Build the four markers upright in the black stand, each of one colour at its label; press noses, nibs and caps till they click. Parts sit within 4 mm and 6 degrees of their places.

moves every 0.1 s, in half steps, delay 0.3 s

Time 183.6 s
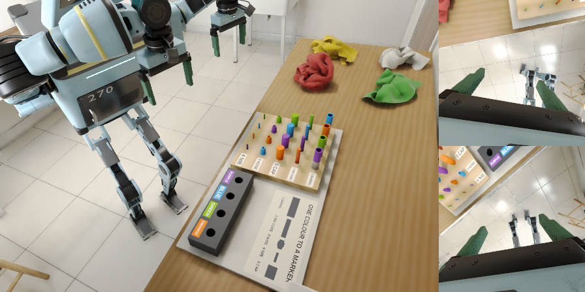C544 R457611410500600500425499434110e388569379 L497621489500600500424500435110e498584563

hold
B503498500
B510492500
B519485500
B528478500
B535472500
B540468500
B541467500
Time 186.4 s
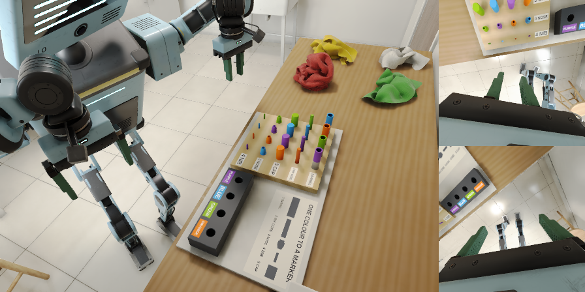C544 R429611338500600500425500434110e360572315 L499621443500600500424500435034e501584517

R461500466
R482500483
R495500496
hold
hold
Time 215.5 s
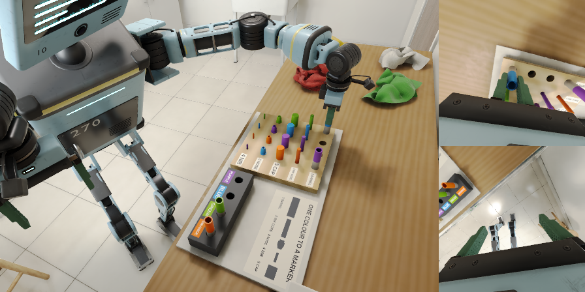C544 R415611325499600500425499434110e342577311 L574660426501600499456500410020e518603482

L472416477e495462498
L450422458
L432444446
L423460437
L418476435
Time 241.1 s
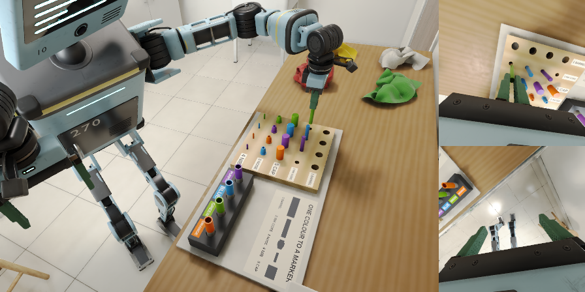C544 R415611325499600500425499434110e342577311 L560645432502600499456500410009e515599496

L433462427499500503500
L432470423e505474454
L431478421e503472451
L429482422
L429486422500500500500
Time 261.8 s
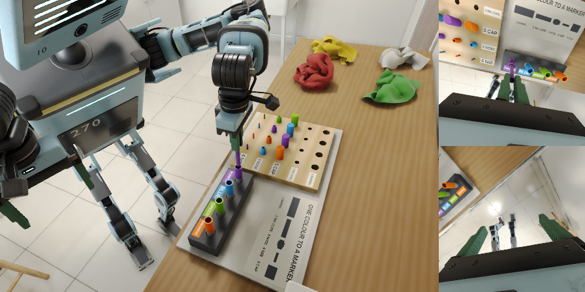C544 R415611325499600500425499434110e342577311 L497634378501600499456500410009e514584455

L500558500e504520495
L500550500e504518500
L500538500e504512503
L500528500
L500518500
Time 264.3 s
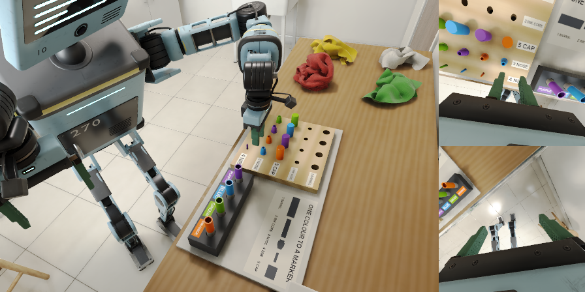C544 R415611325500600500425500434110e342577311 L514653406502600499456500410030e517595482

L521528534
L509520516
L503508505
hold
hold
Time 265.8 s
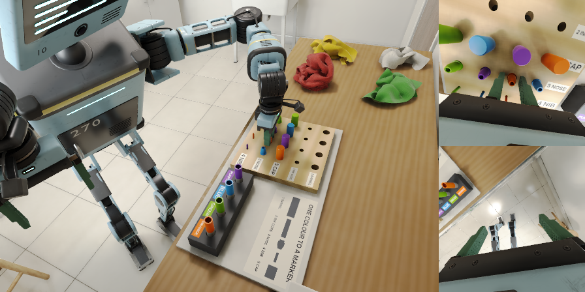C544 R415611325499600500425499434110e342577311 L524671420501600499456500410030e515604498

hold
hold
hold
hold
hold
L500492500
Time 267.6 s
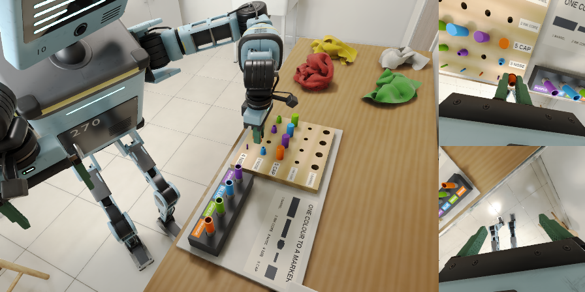C544 R415611325499600500425499434110e342577311 L512649399502600500456500410016e518593477

L450484407e478484405
L450488407e471484404
L450488407e465488405
L449490405e459496402
L449494405e452502403
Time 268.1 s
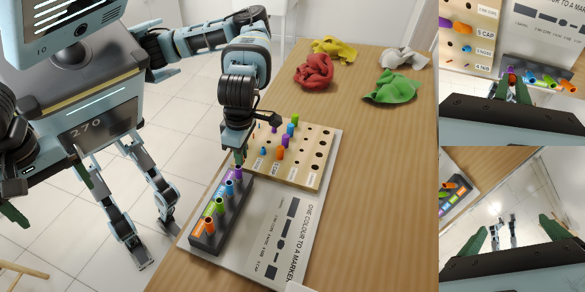C544 R415611325499600500425499434110e342577311 L497644374501600500456500410016e514588450

L451498408e448502412
L455504415e446504420
L463506431
L476512456
L489512479
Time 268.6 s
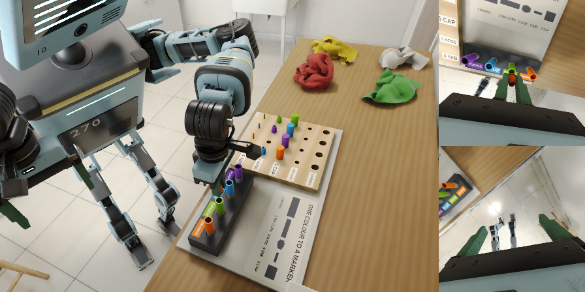C544 R415611325499600500425499434110e342577311 L482642349501600500456501410016e502587424

hold
hold
hold
hold
L502510499
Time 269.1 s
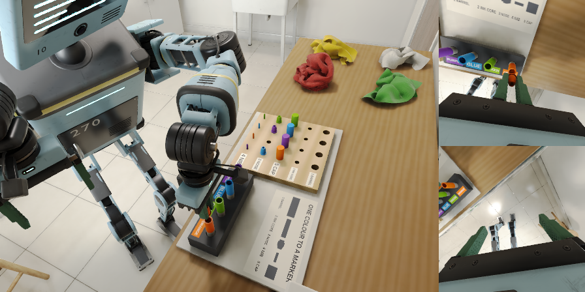C544 R415611325499600500425499434110e342577311 L476644338501600500456500410016e494589414

L501520497
L499522498
L500518500
L501516502
L500514500
L500514500
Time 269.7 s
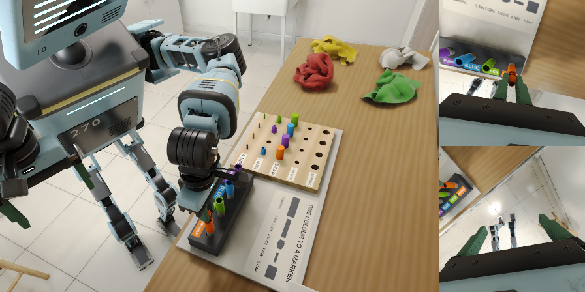C544 R415611325499600500425499434110e342577311 L476648338501600499456500410016e494590414

L500514500
L500516500
L501522502
L501528502
L503532501
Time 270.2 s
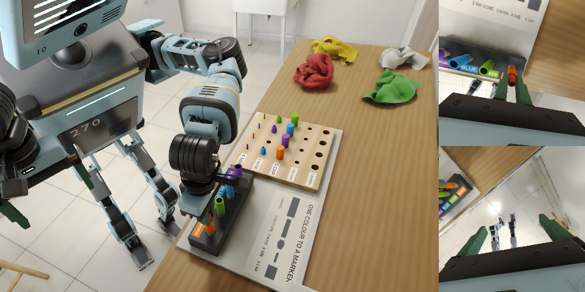C544 R415611325500600500425499434110e342577311 L476651338501600499456500410016e495592414

L503532501
hold
hold
L501518502
L501510502
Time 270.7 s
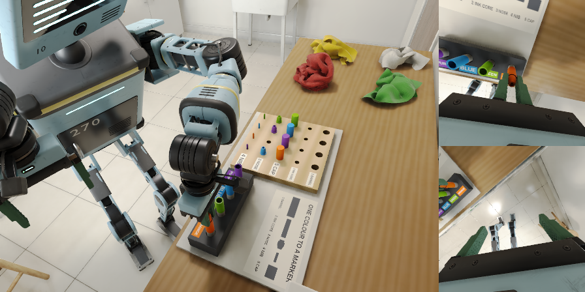C544 R414611325500600500425499434110e342577311 L476652338501600499456499410016e495593414

L500504500
L501502502503500501510
hold
L500502500
L500500500500500500500
L500498500e499492503
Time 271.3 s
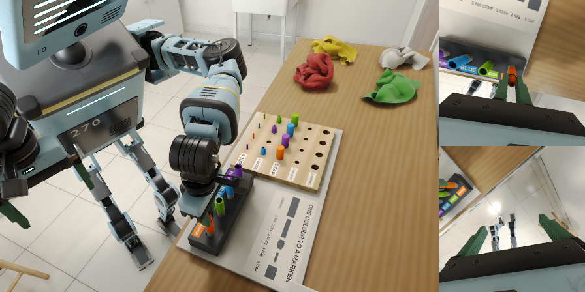C544 R415611325499600500425499434110e342577311 L476652338501600499456500410018e495593414

L500486500e497488499
L500472500e496482500
L500456500
L502450504
L511460521
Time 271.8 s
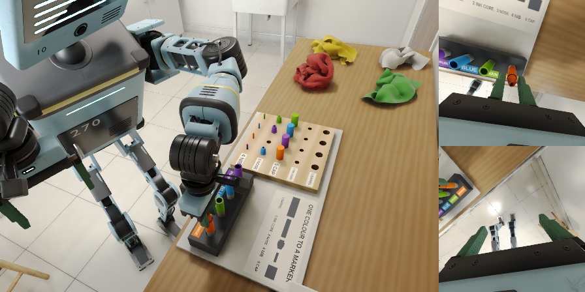C544 R415611325499600500425499434110e342576311 L476651338501600500456500410026e494592414

L525480546
L538494570
L546502589500500500505e556492583
L549506596e554490596
L549508596
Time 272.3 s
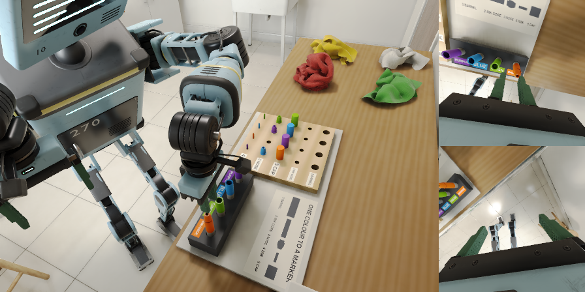C544 R414611325500600500425500434110e342577311 L479641343501600500456500410026e497587419

L551510595
L551512595
L551514595
L550516593e521512598
L548516594e514510597
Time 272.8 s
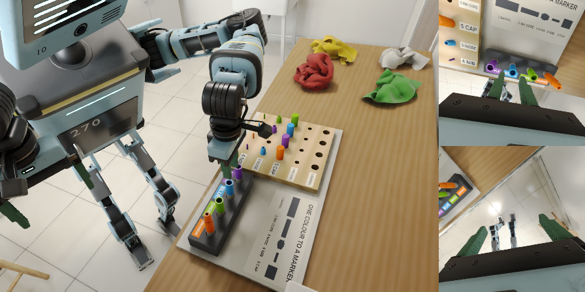C544 R415611325500600500425500434110e342577311 L493642368502600499456500410031e512586444

L548516594
L550518593
L550520593
L548520594
L548520594
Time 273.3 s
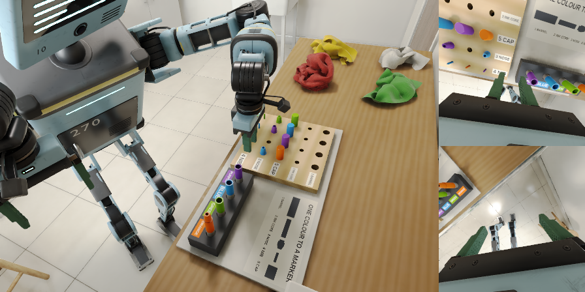C544 R415611325500600500425500434110e342576311 L507646393502600499456500410031e517591471

L548520594e478524587
L548522594e473520585
L547526593
L549528592
L545532587
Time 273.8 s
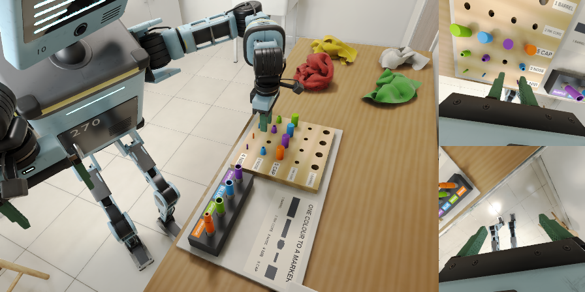C544 R415611325500600500425500434110e342577311 L522651418502600499456500410031e514599497

L539534577
L527530551
L515524528
L506514511
hold
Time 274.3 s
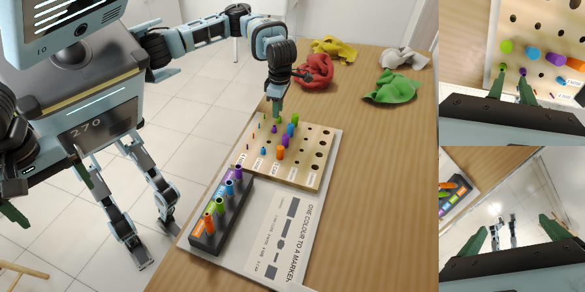C544 R415611325500600500425500434110e342577311 L535659442502600499456500410031e506606515

hold
hold
L500508500
L500520500499500503500
L500530500
L502534499
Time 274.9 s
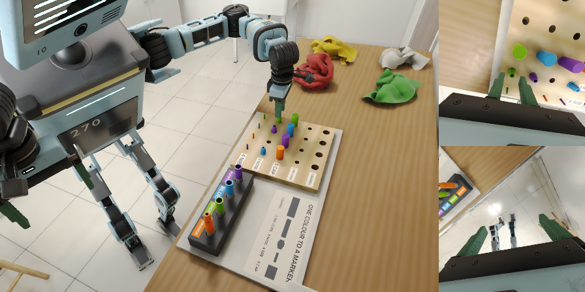C544 R415611325499600500425499434110e342577311 L537663445502600499456500410031e505607517

L500528500
L500518500
L500508500
hold
hold
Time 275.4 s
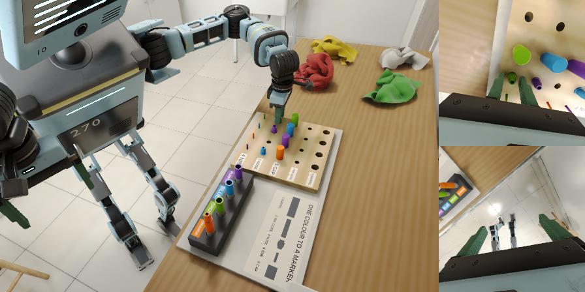C544 R415611325499600500425499434110e342577311 L537670445501600499456499410031e505608517

L500500500500500500469
hold
hold
hold
hold
hold
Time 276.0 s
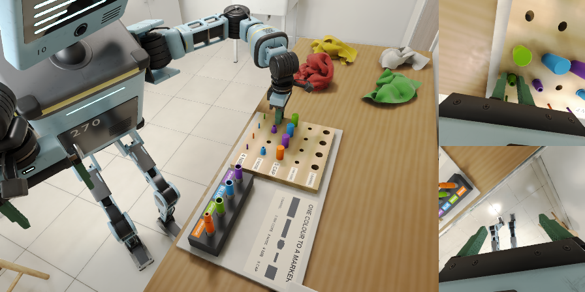C544 R415611325499600500425499434110e342577311 L537671445501600499456499410016e505608517

L500492500
L500480500
L496464493
L491448482
L482442462
L468448436
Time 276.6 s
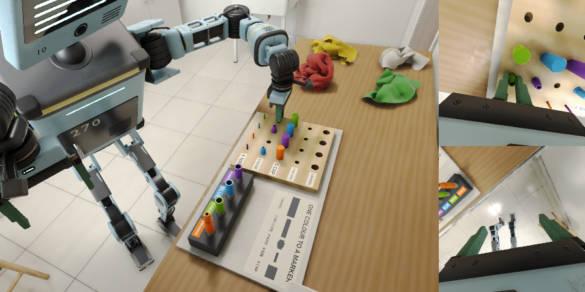C544 R415611325499600500425499434110e342577311 L537668445501600499456499410016e505608517

L457458416e530470441
L454464409e531462431
L453470407500500500500
L449476409
R500498500 L448478408
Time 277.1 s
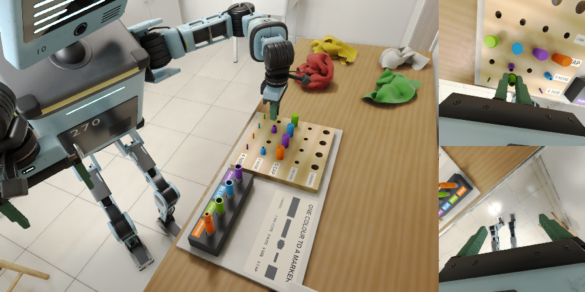C544 R415611325499600500425499434110e342576311 L529654430501600499456500410016e510603509

L450480407
L452480406e512470405
L450482407500500500500e506468406
L450484407e501474404
L450486407e495482403
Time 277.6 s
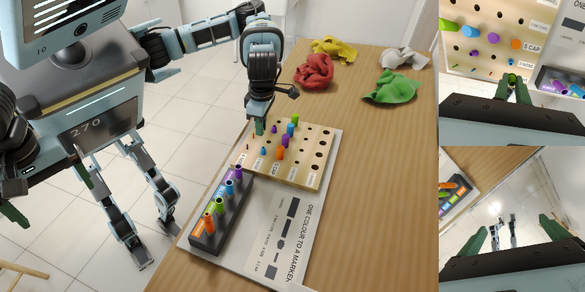C544 R415611325499600500425499434110e342577311 L514648405501600500456500410016e517595486

L452488406e488482402
L449488405
L449488405
L449492405
L451496408e464492408
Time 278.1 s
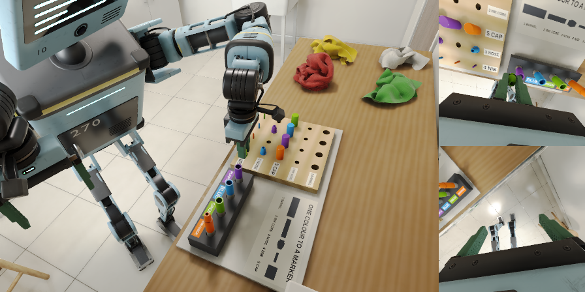C544 R415611325499600500425499434110e342577311 L499644380501600500456501410016e516588459

L454498414
L465504430
L476510456
L489508476
hold
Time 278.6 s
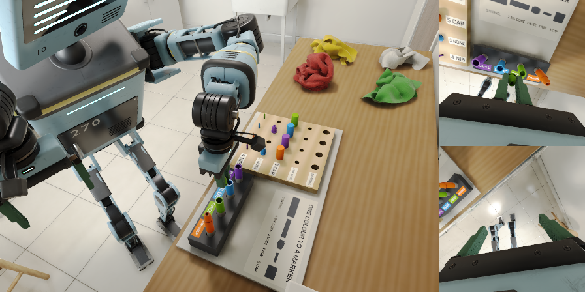C544 R415611325499600500425499434110e342577311 L485643356500600500456501410016e507586433

L500502500499500498500
hold
L500500500
L500504500
L500514500
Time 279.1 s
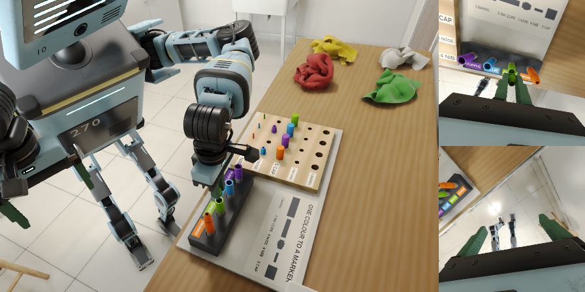C544 R415611325499600500425499434110e342577311 L483645351501600500456500410016e503588427

L501520502
L501520502
L500518500
L500516500
L500514500
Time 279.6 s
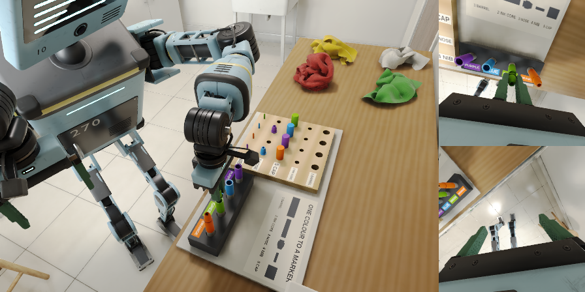C544 R415611325499600500425499434110e342577311 L483648351501600500456500410016e504589427

L500512500
L500516500
L500522500e499502498
L501530502
L501538502
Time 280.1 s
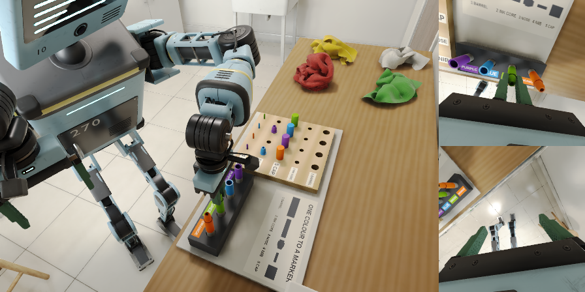C544 R415611325500600500425499434110e342577311 L483651351501600499456500410016e504591427

L504540503
hold
L503536501
hold
hold
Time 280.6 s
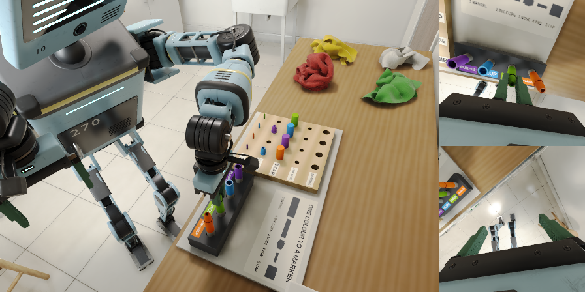C544 R414611325500600500425499434110e342577311 L483652351501600499456499410016e504591426

hold
hold
hold
L503522501
L503512501
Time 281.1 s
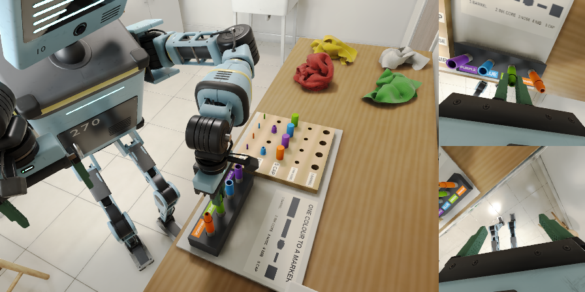C544 R414611325500600500425500434110e342577311 L483652351501600499456500410016e504591426

L501506502
L501502502500500500510
hold
hold
L500500500
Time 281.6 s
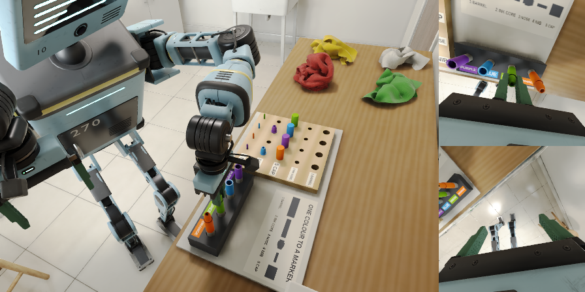C544 R415611325499600500425499434110e342577311 L483652351501600499456500410016e504591427

L500498500
L500486500
L500474500
L500458500
L501448502
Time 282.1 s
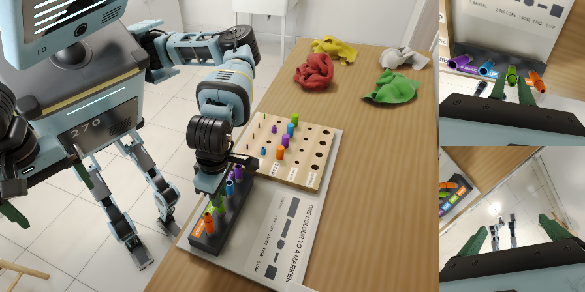C544 R415611325500600500425499434110e342577311 L483651351501600499456500410026e504590427

L509458516
L519478535e514484531
L533496557e527490554
L544508574500500500505e537502578
L550518584e538512584
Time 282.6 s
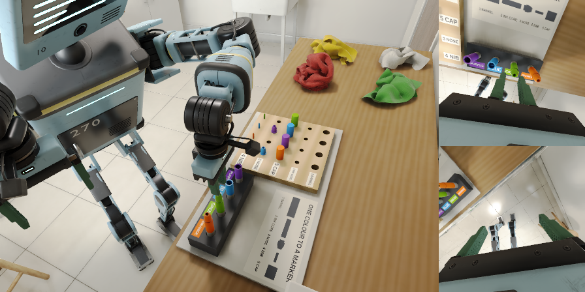C544 R414611325500600500425500434110e342577311 L484641354501600499456500410026e504586429

L549522587e533514587
L548526585e528516590
L549526583e521516586
L549530583
L547532584
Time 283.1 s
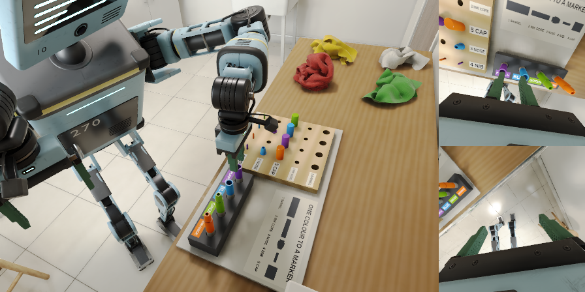C544 R415611325499600500425500434110e342577311 L498645377501600499456500410031e515588454

L547538584
L545540580
L541542571
L535544561e495520555
L524538540
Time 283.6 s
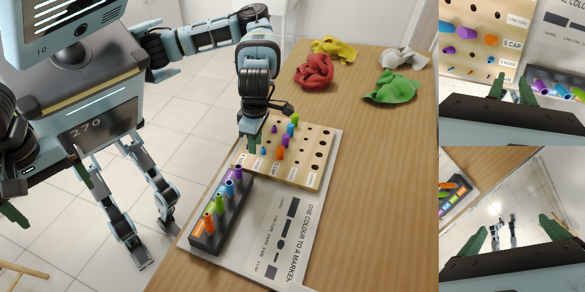C544 R415611325500600500425500434110e342577311 L511653397501600499456500410031e518594473

L510526519
L504514507
L501504502
hold
L500500500
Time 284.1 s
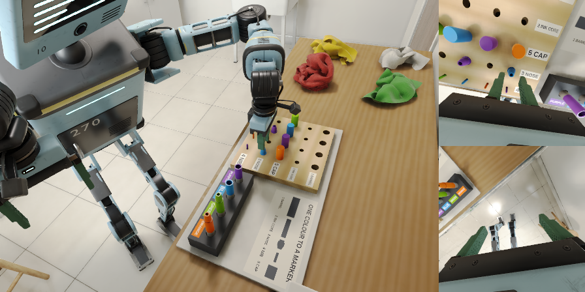C544 R415611325500600500425499434110e342576311 L518662408501600499456500410031e517599486

L500502500
L500510500
L500520500
L500532500
L500538500
L500530500
L500518500
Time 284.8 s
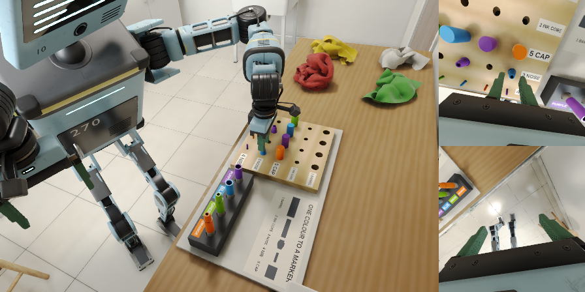C544 R415611325500600500425499434110e342576311 L518665408501600499456500410031e517600486

hold
hold
L500500500500500500469
hold
hold
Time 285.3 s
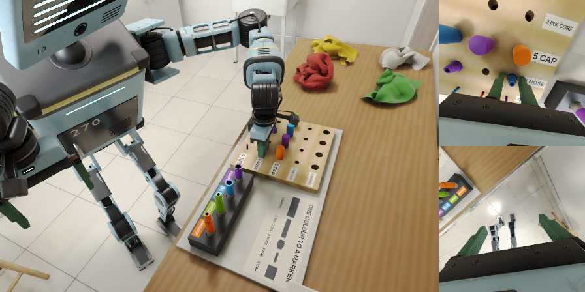C544 R415611325499600500425499434110e342576311 L518671408501600499456500410031e518602486

hold
L500498500
L500488500
L499474498
L496454493
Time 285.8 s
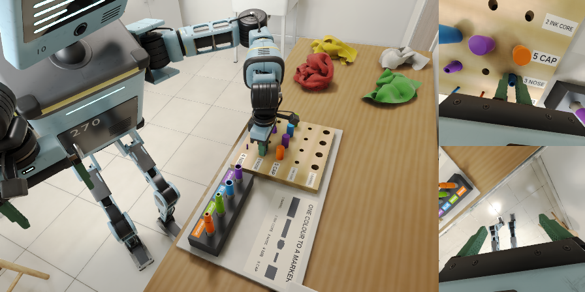C544 R415611325499600500425499434110e342576311 L518671408501600499456500410016e518602486

L491438484e499472489
L478432464e502466465
L467434443e503466446
L458446430e501466427
L455456424
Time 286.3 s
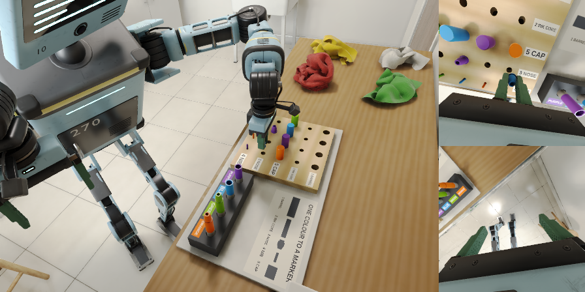C544 R415611325499600500425499434110e342577311 L515658404501600499456500410016e518597483

L454462423
L453468421
L450474420
L450480420e480478416
L452486424
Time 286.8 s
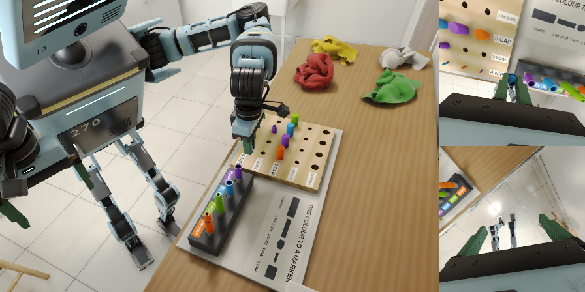C544 R415611325499600500425499434110e342576311 L504647386501600500456500410016e517591466

L459492431
L473504453
L486510474
L494508489
hold
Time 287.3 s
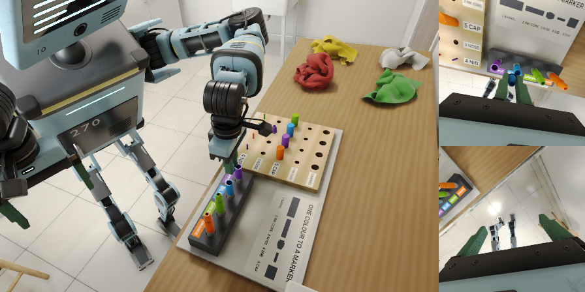C544 R415611325499600500425499434110e342577311 L491643367501600500456500410016e512586444

hold
hold
L501510502
L501520502499500498500
L501522502
L500518500
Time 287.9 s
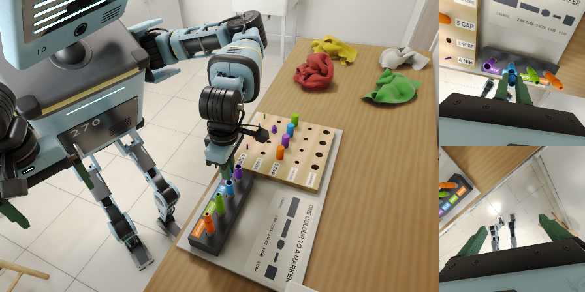C544 R415611325500600500425499434110e342577311 L490644365501600499456500410016e510587440

L500516500
L500516500
L500514500
L500514500e497496495
L500518500e498498496
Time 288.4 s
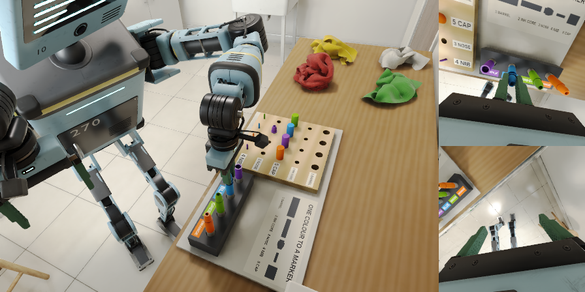C544 R415611325499600500425499434110e342577311 L490649365502600499456500410016e511590440

L501526502502500499500e502510499
L501532502
L501538502
hold
L501536502
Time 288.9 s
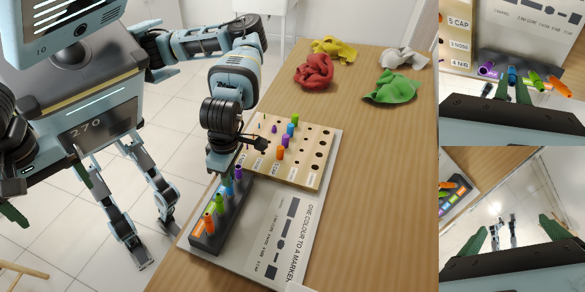C544 R414611325500600500425500434110e342577311 L489651365502600498456500410016e511590440

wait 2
L504524503
L504512503
L502506504
L501502502500500500510
hold
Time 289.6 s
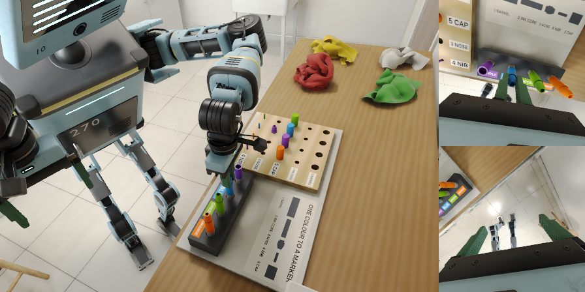C544 R414611325500600500425500434110e342577311 L489652365503600499456500410016e511590440

hold
hold
L501500502
L501490502
L500474500
L499456498
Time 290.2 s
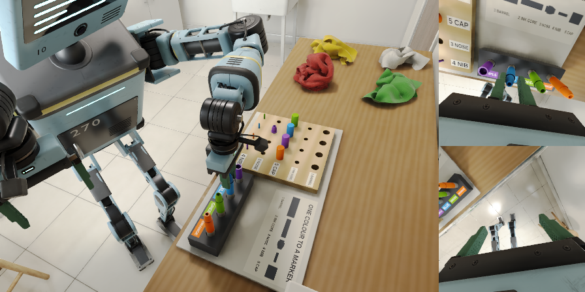C544 R415611325500600500425500434110e342577311 L490652365502600499456500410026e511590440

L501448502
L509460516e501478518
L519480535e508484536
L531498558501500502500
L543508577501500502505
